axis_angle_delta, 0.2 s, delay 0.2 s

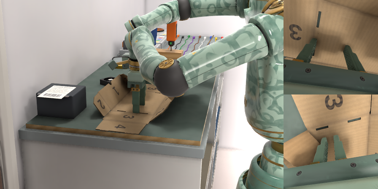R 513 -92 42, -6 1 -100, -99 11 6, 15. L 494 61 30, 0 0 -100, -9 -100 0, 64. Base. Camera 298 1299 478, 14 -94 -31, -99 -15 1

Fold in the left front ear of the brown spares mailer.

right position: -2.4 -5.4 0.6; rotation: 1.00 0.04 -0.02 3.6; gripper: 0.0
left position: -0.1 0.1 -0.6; rotation: 0.23 0.30 0.93 0.4; gripper: 6.4
base: 0.0 0.0 0.0
